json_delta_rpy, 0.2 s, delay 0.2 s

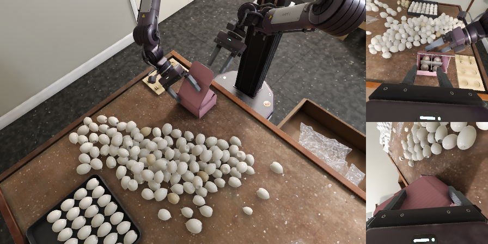R 517 2 856, -6 77 -64, 41 -56 -72, 110. L 386 44 938, 75 -3 -66, -4 -100 0, 50. Base. Camera 879 381 1590, -31 -37 -88, -67 74 -7

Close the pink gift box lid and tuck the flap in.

{"right": {"position": {"x": -0.3, "y": 0.8, "z": 0.2}}, "left": {"position": {"x": 10.4, "y": -5.8, "z": 13.5}, "rotation": {"roll": 0.2, "pitch": 2.8, "yaw": -0.5}}}
